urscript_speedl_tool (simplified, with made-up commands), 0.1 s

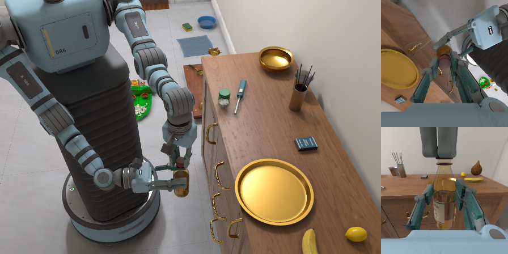R -33 905 630, 100 0 7, 7 0 -100, 47. L -31 825 629, -1 100 0, -90 -1 43, 26. Camera 1022, 0 74 68, 100 0 0

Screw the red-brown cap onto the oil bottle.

right: speedl(in_tool([0.000, 0.000, 0.000, 0.00, 0.00, 0.00]), a=5)
right: rq_move(167)
left: speedl(in_tool([0.000, 0.000, 0.000, -0.07, -0.02, 1.92]), a=5)
left: rq_move(217)
